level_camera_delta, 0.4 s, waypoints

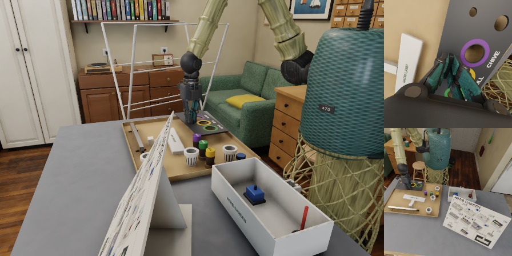R -4 392 1044, 0 100 0, 93 0 38, 10. Base. Camera 1317, 0 39 92, 100 0 0

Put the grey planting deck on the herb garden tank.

R520470481501445499490 B500500500
